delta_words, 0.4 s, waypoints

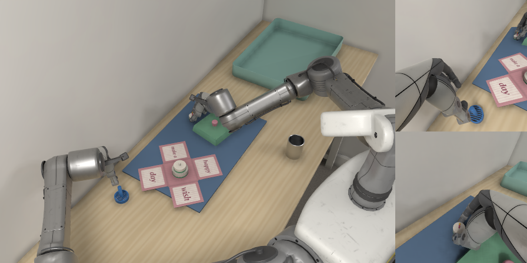R -24 1024 1105, -47 88 7, 14 -1 99, 13, tips 15 28 134, 17 67 135, 7 48 77, -11 43 69. L -260 942 757, 23 97 11, 41 0 -91, 19, tips 16 -26 122, 17 -75 123, 7 -47 81, -11 -43 72. Base. Camera 1850, 0 71 70, 100 1 0

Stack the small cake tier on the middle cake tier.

R up 18 close 13t501511497i502490497m500500496r500500495 L right 0 tipaway 0 open 1t500500500i500500500m500500500r500500500 B500500500
